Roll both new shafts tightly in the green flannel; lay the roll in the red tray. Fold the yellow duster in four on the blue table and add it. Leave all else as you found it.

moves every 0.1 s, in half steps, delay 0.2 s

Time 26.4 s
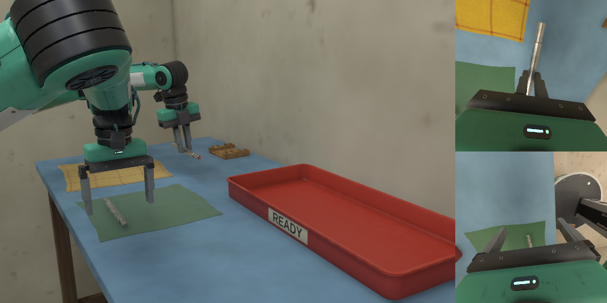C514 R446580458500600500412500452110e460499370 L469578557511599506588487546014e387532610

L444502389495500508500
L445502391496502505500e545490470
L443502392494502506500e547488466
L443502392495500508500e553490460
L443504392497500507500e557492456
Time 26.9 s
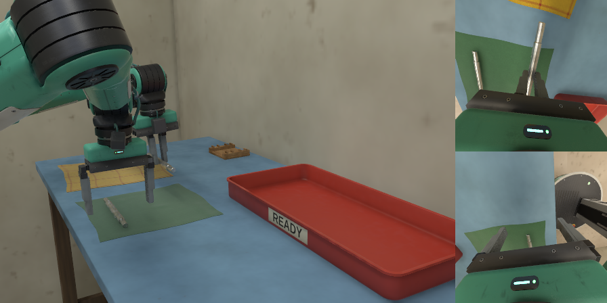C514 R446580458500600500412500452110e460499370 L454578529506600504589493546014e396531604

L446504392496502505500
L452518405496502505500
L461546428496500505500
L475568455498500504500
L489576481
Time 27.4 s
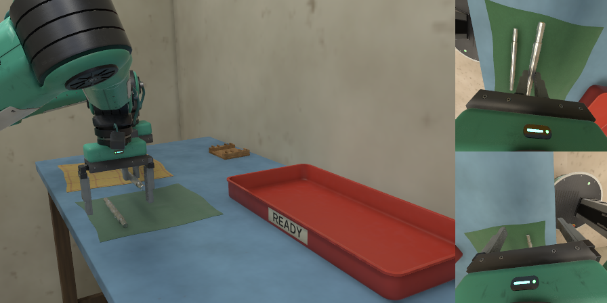C514 R446580458500600500412500452110e460498371 L441581503501600501589498546014e411529593

L497568495
L497550499
L497528499e499510503
L497510499
hold
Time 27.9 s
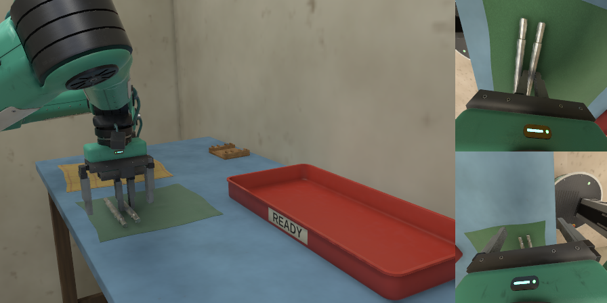C514 R446580458500600500412500452110e460499371 L439598499500600500589500546014e415539589

hold
R497500499500500500460 L500504500500500500510
R497500499500500500460 L500504500500500500505
R500502500500500500460
R500502500
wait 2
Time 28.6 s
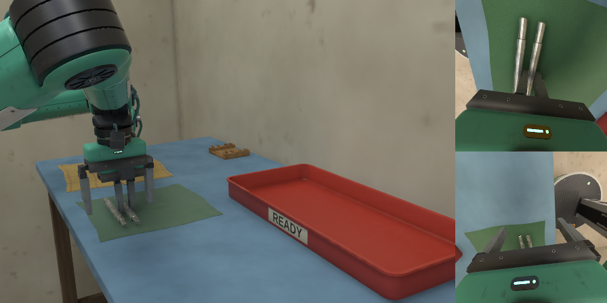C514 R446580458500600500412500452110e460499370 L439598499500600500589500546014e415539589

R497500499500500500460
R497500499500500500460
R497502499500500500475 L497500499
R500502500
R497504499500502500500 L497498499
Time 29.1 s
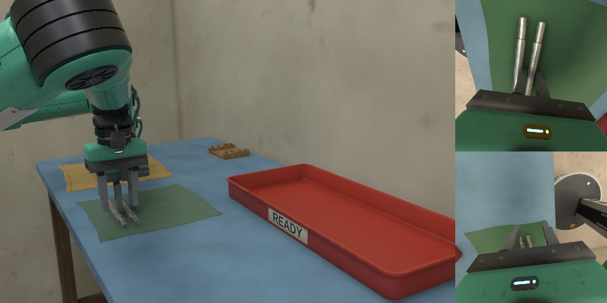C514 R446580458500600500412500452036e460499370 L439599499500600500589500546019e415539589

R491510494500508500500 L500482500
R484522489500512500500 L497466499
R477530486500518500500 L487460498500506500500
R473534483499522498500 L476466498500514500500
R473536483501522497500 L461482498500522500500
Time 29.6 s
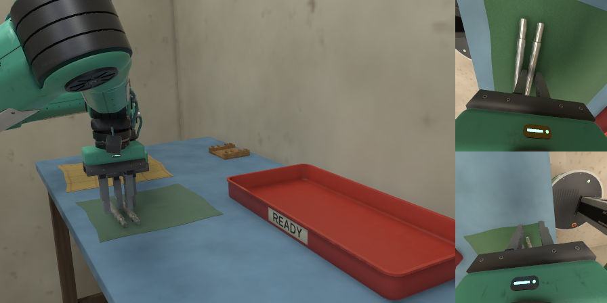C514 R445582457500600500410500457032e460499370 L439595499500600500589500546019e415537589

R473536483500522500500e504504502 L453498496500526500500
R477530486500518500500 L453506496500526500500
R484522489500514500500 L460506496500522500500
R490512495 L476504498500512500500
hold
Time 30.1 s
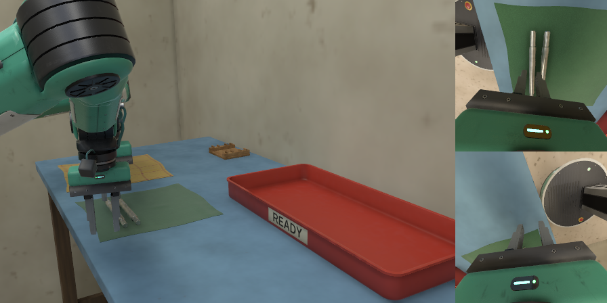C514 R438591453500600500403500475032e461501371 L430591499500600500596500528019e414535590

hold
hold
R499502498
hold
L497502499
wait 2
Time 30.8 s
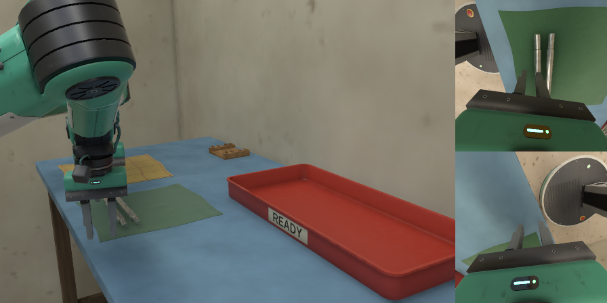C514 R437593452500600500403500478032e461501370 L427591498500600500597500523019e413535591

L500502500
hold
B500500501
B499499510
B497496527
B495494545
B494492557
B493492560
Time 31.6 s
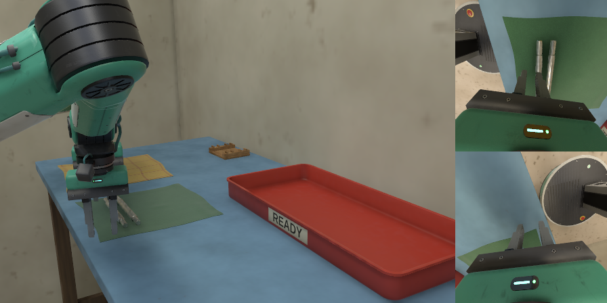C514 R437593456500600500404500472032e464501374 L424591502500600500596500528019e408535592

B494492556
B495494544
B497496527
hold
hold
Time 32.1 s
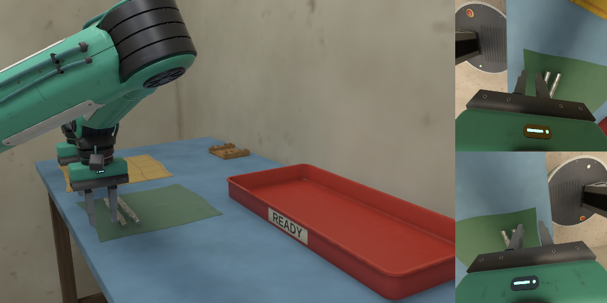C514 R433593469500600500411500455032e476501395 L412591512500600500589500546019e378535598

hold
hold
hold
R497516499 L498516497500500500513
R498530501 L498532492
R498534501 L498540492
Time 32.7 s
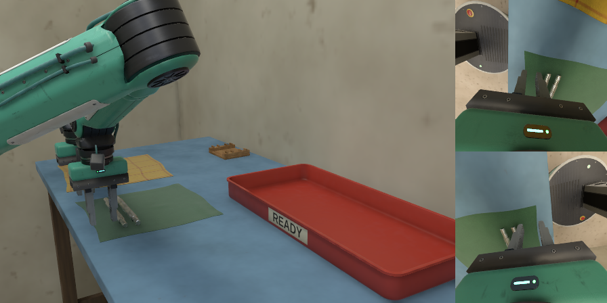C514 R433593470500600500411500454032e477501397 L412591512500600500589500546019e376535598

R498530501 L498536492500502500500
R497520499 L497524495
hold
hold
hold
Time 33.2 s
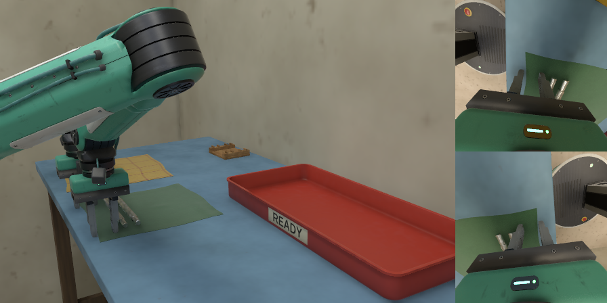C514 R433599470500600500411500454032e479505399 L411599511500600500589500546032e378540597

L497504499
L497506499
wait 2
R497504499498500501490 L497506499500500500468
R497504499498500501490
R499504498498500501490
R498504497500500500490 L497506499
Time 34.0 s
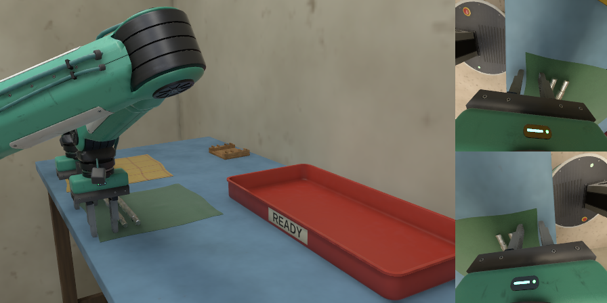C514 R433599470501600500411501454026e479505400 L411599511501600500589499546029e378540598

R498504497500500500492
R496504498498500501494
hold
R499504498500500500495
hold
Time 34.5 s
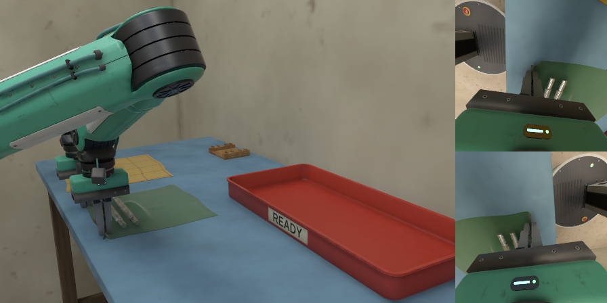C514 R433599470500600500411500454004e479505400 L411599511501600500589499546002e378540598

hold
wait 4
R498500497 L497502499
R498494497 L498494501
R499490498 L498490501
hold
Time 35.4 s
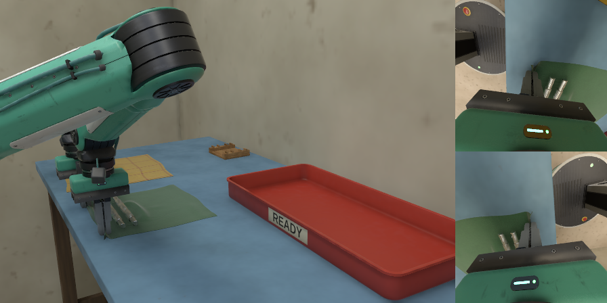C514 R433599470500600500411501454002e479505399 L411599511501600500589499546002e378540598

hold
hold
R505490501504500491500 L507488503506500491500
R513478506510500482500 L517474508511500479500
R521474511511500477500e486464499 L524472513514500473500
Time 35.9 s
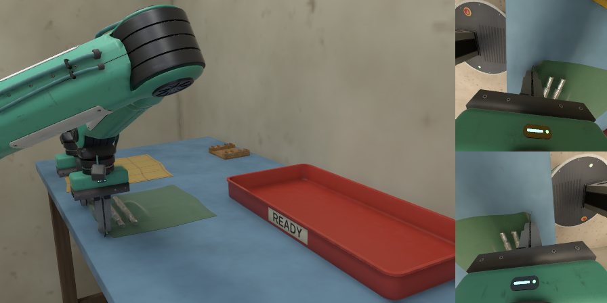C514 R433598470501600500411501454002e478505399 L412598511501600500589499546002e377540598

R524478513510500475500 L528480516514500473500
R527486514511500477500 L529488517513500478500
R529496513511500479500 L528496516510500482500
R527502509509500480500 L526502512508500483500
R523506511507500481500 L524504513508500483500
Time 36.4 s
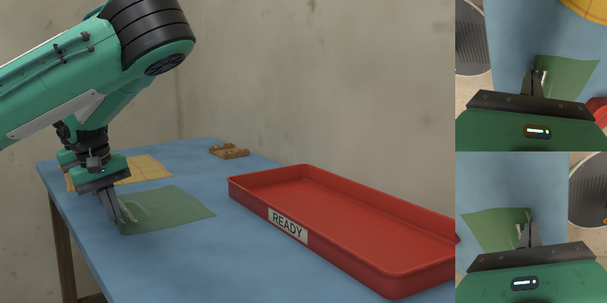C514 R440592474521597511414524456002e475498399 L419592515522597511586475544002e378534597

R522506510508500483500 L523506514508500483500e500494500
R522506510508500483500 L524506513508500486500
R522506510507500484500 L524506513508500486500
R520506509506500487500 L522506513508500486500
R512504504505500490500 L511504510
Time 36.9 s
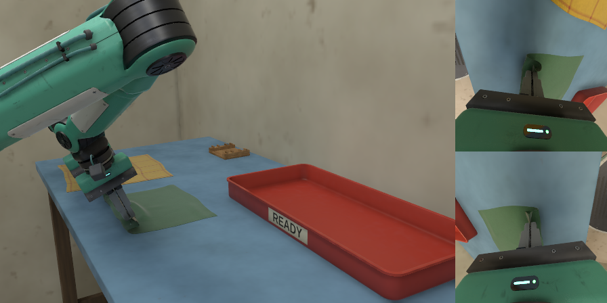C514 R446593477536592518419540458002e476498402 L426593518535592518582460542002e378533597

R504502500
hold
hold
hold
hold
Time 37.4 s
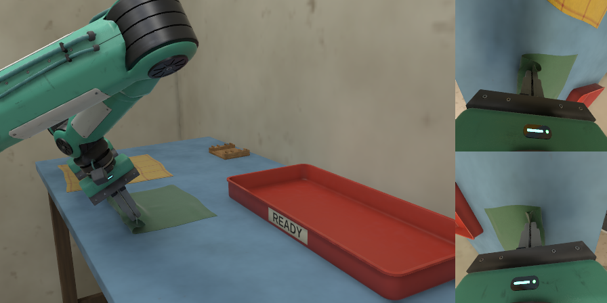C514 R449594478541589521421546459002e476499403 L428593520540589520580455540002e378534597

R501498497498502504530 L501498502501498502530
R505494501497502507500e495490491 L505494504498498504500
R517492508497500507500 L517494508497500507500
R527494514496500505500 L527496514497500507500
R537500518496500505500 L537500518499500505500
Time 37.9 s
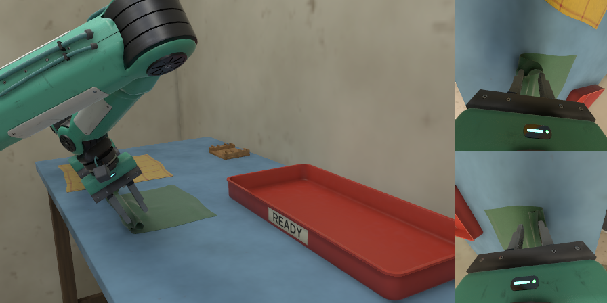C514 R450593478538590520419543459032e476498402 L429593520538590520580457541032e378533597

R543502521497500507500 L541500522498500504500
R552502524496500509500 L549502526495500510500
R562502528493500516500 L559502532493500516500
R574504532489500523500e507516500 L569504535489500523500
R585506535486500527500e510524513 L575506538486500527500
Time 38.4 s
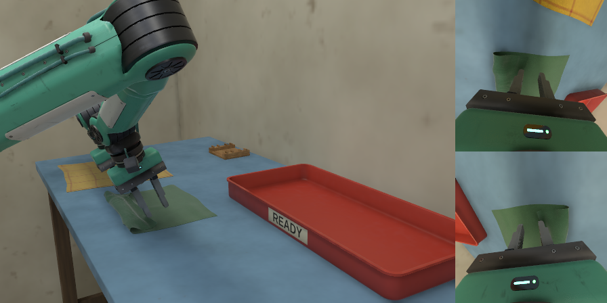C514 R462592484532594516417535457032e476499399 L441592526531594516583465543032e377533598

R586506537485500530500e515534524 L576506540484500528500
R582504534485500530500e516540535 L575504538484500528500
R567502529488500526500e513534537 L561504531487500524500
R550502521493500519500 L545502524491500520500
R525500510496500509500 L523500514
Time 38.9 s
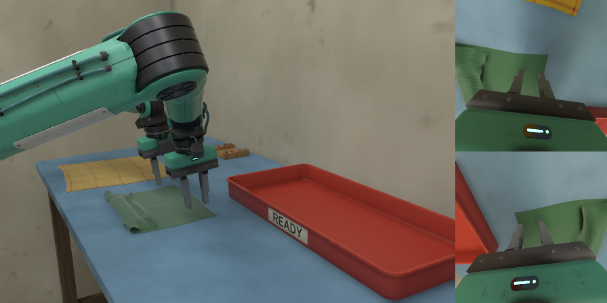C514 R483593493506600503411506455032e479506403 L461593536506600503589493545032e383535594

hold
hold
L497500499500498500500
L499502498
R495508503 L499510498500500500500
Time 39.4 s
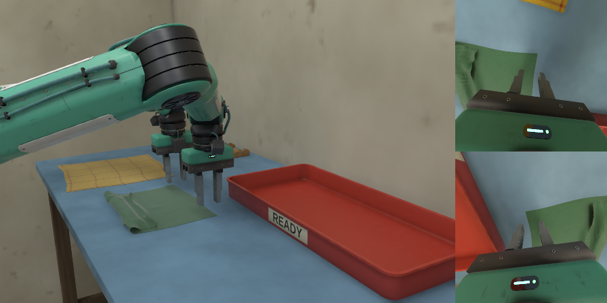C514 R488593496499600500411499455032e480510407 L465593539500600500589500545032e387536591

R484520512 L496522498
R482532516499498498500 L496530498
R487534510 L495534499
R494526501 L496526498
hold
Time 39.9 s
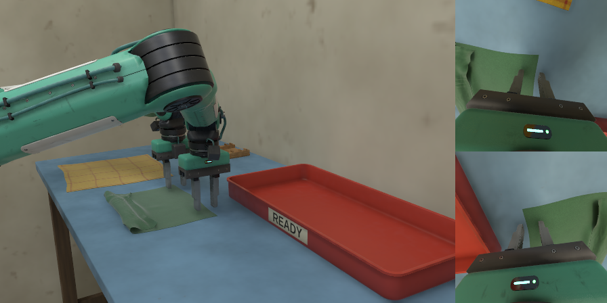C514 R486598498500600499411500454032e481512410 L465598538500600500589500546032e387538590

hold
hold
R499508498500500500468 L497510499500500500468
hold
hold
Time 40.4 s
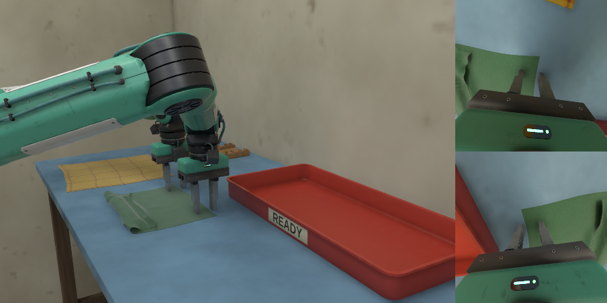C514 R485599498500600500411500454032e481513411 L464599538500600500589500546032e387540591

hold
hold
hold
hold
hold
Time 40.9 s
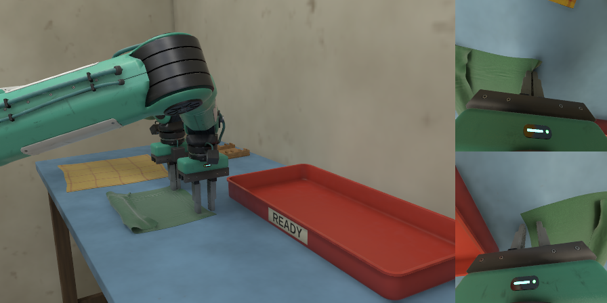C514 R485599498500600500411500454014e481513411 L464599538500600500589500545002e387540591

hold
hold
hold
hold
R501506497 L499504503
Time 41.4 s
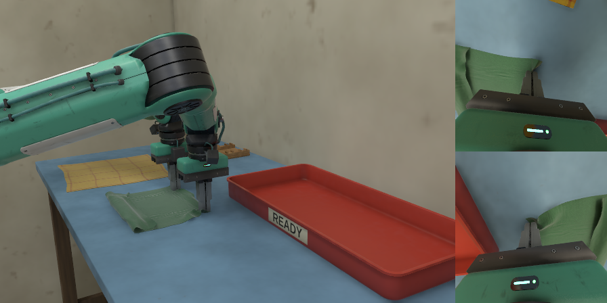C514 R485599498500600500411500454001e481513411 L464599538500600500589500545002e387540591

R501496497 L499496503
R501492497e497490502 L499492503e500488500
R501494497
hold
L498500501
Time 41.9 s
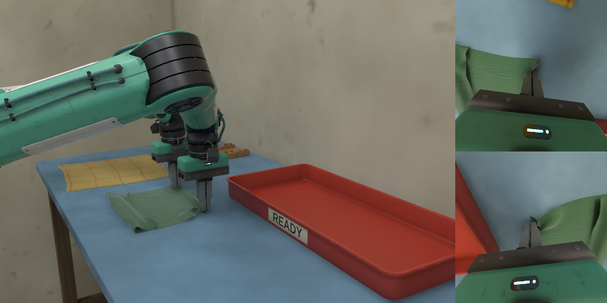C514 R485598498500600500411500454001e481512411 L465598538500600500589500546002e387539591

hold
hold
R489472493498500504500 L488472496499500503500
R477442489497500507500 L477444489497500507500
R461416482495500510500e489460481 L462418481495498510500
R448406476494500513500e485454479 L451408474494498513500
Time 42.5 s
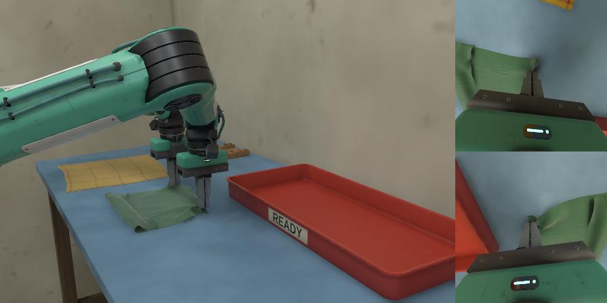C514 R484594498498600499411498454001e480511410 L463594537498600499589502545002e387538591

R436408469492500514500e484458474 L438410468493500516500
R426418463491500515500e485466472 L428420462493502516500
R416434458490500518500e487470471 L417434457492500517500
R405452452490500518500e488478470 L407452451490500518500
R396476449490500518500e493488469 L399476447490500518500
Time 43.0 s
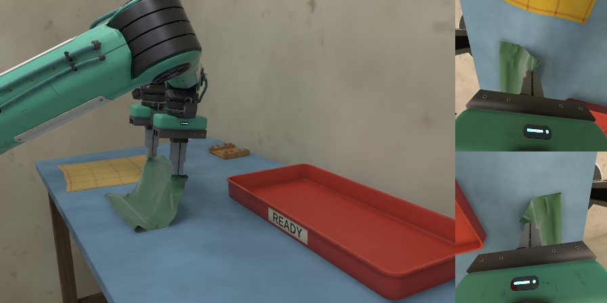C514 R468572490487599493412485455001e477500403 L448572529487599493588515545002e384528592

R393496448491500520500e498498473 L396500444491500520500
R398522448491500520500e505510481 L398524448491500520500
R405546452491500520500e510522489 L404546451489500521500
R417570460491500520500e515534502 L418568458489500521500
R432582466492500517500e519544512 L434580465490500518500
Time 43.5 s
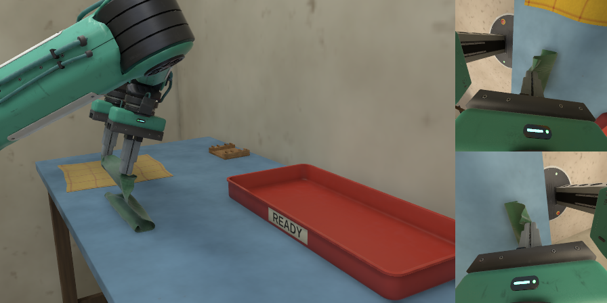C514 R442570476471595485416468457001e475498396 L422570516471595486584532543002e379527595

R453580477492500514500e519544516 L455582476492500514500
R473574486496502509500e516544518 L472574484495500508500
R485558495e511532514 L485558491498500504500
R491544496498500501500e508520514 L491542494
R495524499 L495524496
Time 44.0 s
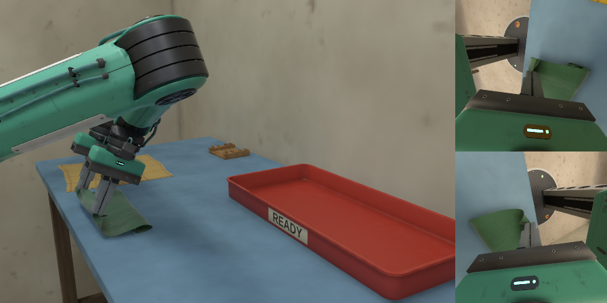C514 R430589470460589479420455460001e479508399 L410589509460589480579545541002e378540597

R497508499500500500500
R499502498
hold
hold
hold
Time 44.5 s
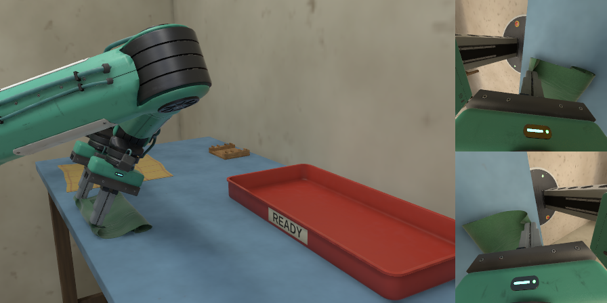C514 R429593470460589479421455460001e480510400 L409593509460589479579545541002e378543597

R487500494500500500514 L490502495500500500514
R477498489 L479498489
R476482487 L476482487
R484468493502500496500 L484468489501500497500e501476502
R505472511506500487500 L510472496507500489500e507466496
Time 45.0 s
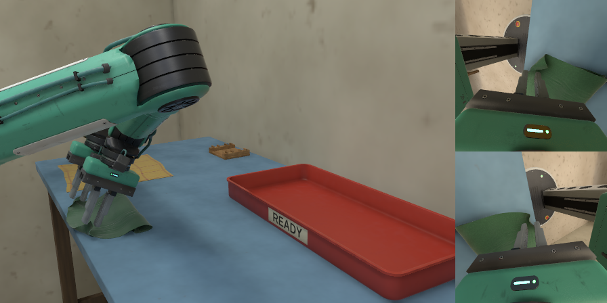C514 R426593468460589479421454460015e480510400 L406592507460589479579545541016e378543597

R525486529513500478500 L535486504513500478500e510468494
R536502539514500473500e488470519 L549502507514500473500e513476490
R538510540515500470500e490468525 L551510506515500470500
R537514541516500469500e489470528 L551514506515500470500
R536516539516500469500e490476525 L551514506515500470500
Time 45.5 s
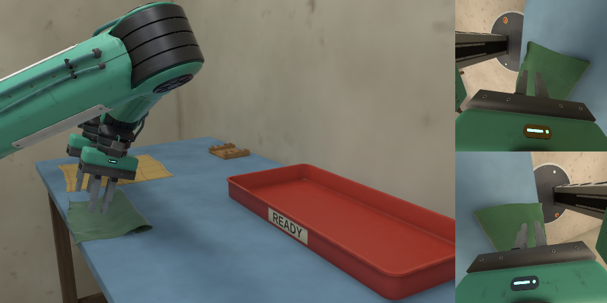C514 R431588474475596487415472456015e478504400 L413588508474596487585529544016e380536596

R536512536514500473500e490478525 L550512505515500470500
R530512531513500476500 L543514504512500474500
R519524519508500483500 L525524503507500484500
R507536507 L511534503503500493500
R508528505 L508526505
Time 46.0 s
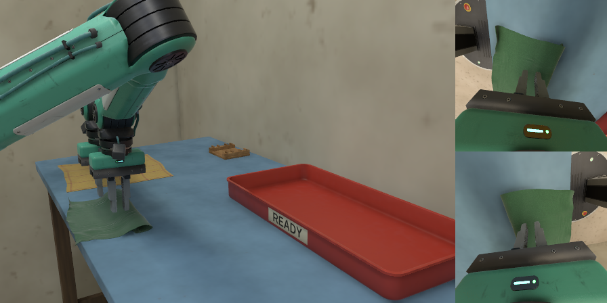C514 R440592483499600500411499455015e475497407 L426592509499600499589502546016e384532593

R516510507 L514510508
R535508516 L534508517
R556508527e507514503 L553506529
R566508532e508516505 L564506536
R564508531e507518507 L563508534
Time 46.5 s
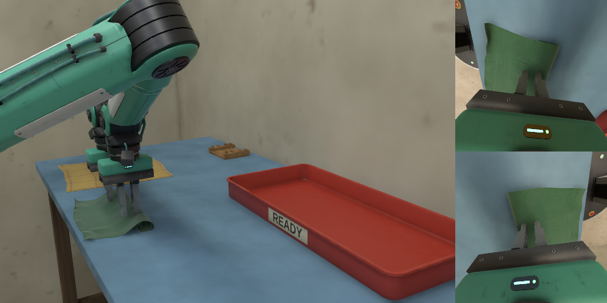C514 R445595487501600500411501454015e476500409 L432595512500600500589500546016e384535593

R546508521e505516509 L545508524
R528506511e503508505 L526504515
R511490503e499496498 L510490505
R494474494e495486491 L495474496
R460476480e492478486 L461476479
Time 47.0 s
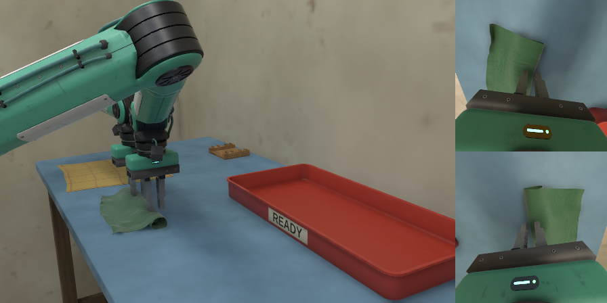C514 R457595493500600500411500455015e477502411 L443595519500600499589500546016e385535592

R435494467e492482491 L435494467
R450518476e500498500 L449518475
R483532492e506512510 L483532492
R505528501e506514510 L507528503
R517512508e503508505 L517512508
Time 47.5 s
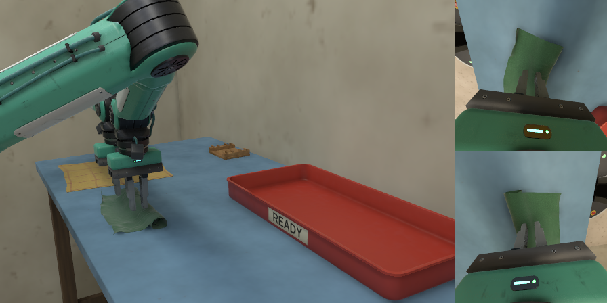C514 R448594488501600500411501454015e476499409 L434593514500600500589500546016e384534593

R537510518e504514507 L535510519
R556510527e507518507 L553510529
R565510530e507522512 L563510534
R563508530e507520515 L562508532
R546508521e506516513 L545508524
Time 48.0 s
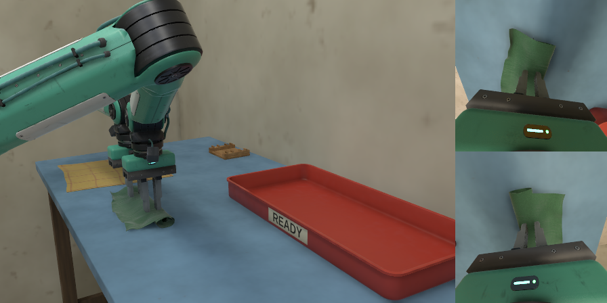C514 R457595493500600500411500454015e477502410 L443595518500600500589500546015e385535592

R529510513e504510510 L528510516
hold
hold
hold
R500490500 L500490500
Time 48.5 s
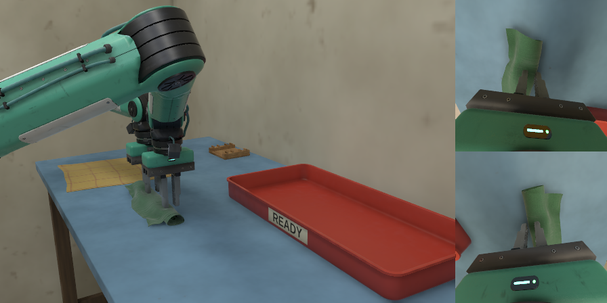C514 R465595497500600500411500455015e478504412 L452595523500600499589501546016e387535590

R495474496 L495474499
R462476481 L466476483
R432494466e493480485 L438494468e489488509
R448518473e498492497 L451518474
R483532492e502508508 L483532492
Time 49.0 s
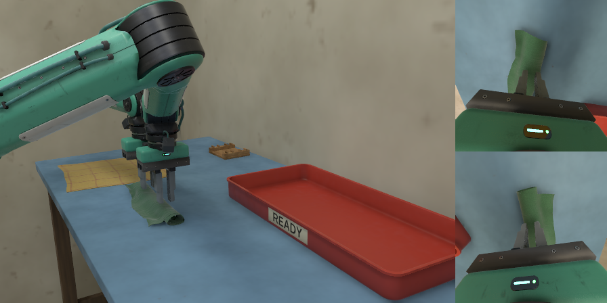C514 R461591495500600500411500454015e477502411 L447591520500600500589500546016e386534591

R507528503 L507528503
R517512508 L517510508
R537510518 L537508518
R557508528 L557508528
R569510533e507520519 L569510535
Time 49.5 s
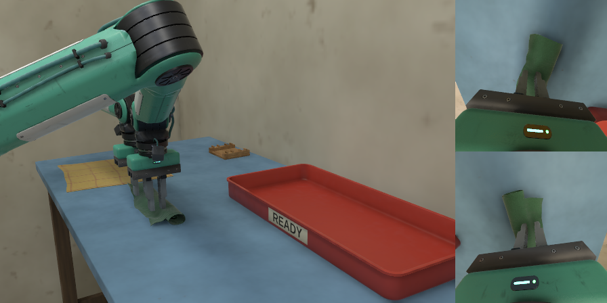C514 R459595494501600500411501454015e477502411 L445595520501600500589500546015e386535592

R566510532e505518523 L566510535501500502500
R547508523e504516518 L546508526
R529506513e502510511 L527506517
R512490504 L511490507
R496474498 L497474499
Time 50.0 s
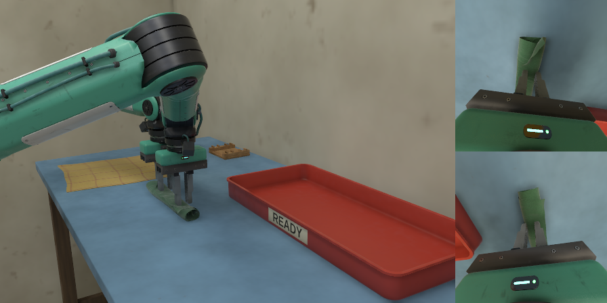C514 R473595501500600500411500454016e479506415 L460595527499600500589501546016e390536588

R462476481 L462478481
R435494467e495480480 L435494467e482490516
R449518475e498492492 L449518475e488502512
R483534492e504510507 L483532492e498512504
R507528503e505516509 L507528503
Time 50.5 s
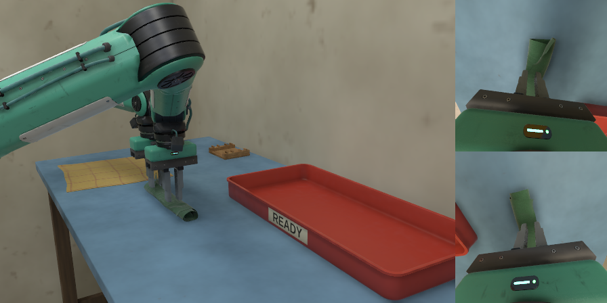C514 R466592497500600500411500455015e478503412 L452592523500600500589500546016e388534590

R517512508e504510507 L517512508
R537508518e504516514 L535508519
R557510528e505520520 L557510528
R570510534e506524525 L569510535
R566510532e505524527 L566510535
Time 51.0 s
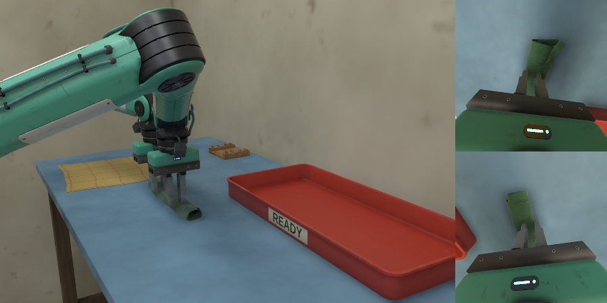C514 R470595500501600500411501454015e478505414 L457595525500600500589500546015e388535589

R550510524e504520521 L549510526
R529510513e503514512 L528510516
R512510504e501508506 L511508507
Re500504504
hold
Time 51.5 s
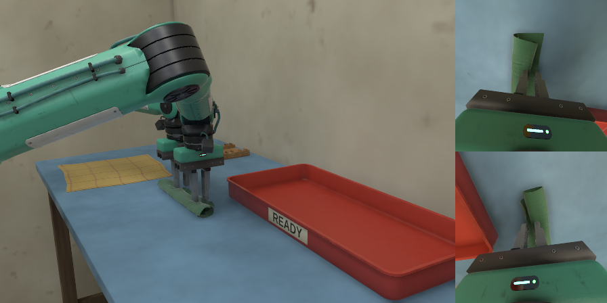C514 R483595506500600500411500455015e479509418 L469595532499600500589501546016e393536585

hold
hold
hold
R502490499 L500490500
R495474496 L493474497
R461478479e495476480 L458476477
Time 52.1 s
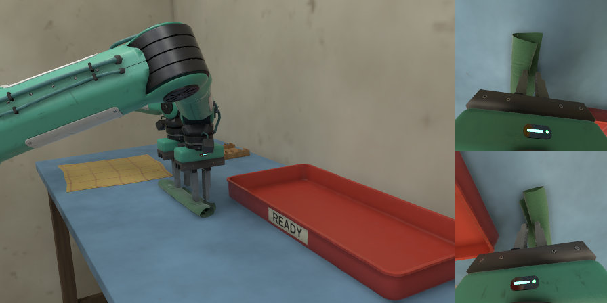C514 R483595506500600500411500455015e479509419 L470595532500600500589500546016e393536585

R431494465e495474473 L424494460
R446516472e500492484 L439518469
R480532491e504510502 L479532489
R507528503 L507528503
R517510508 L517512508
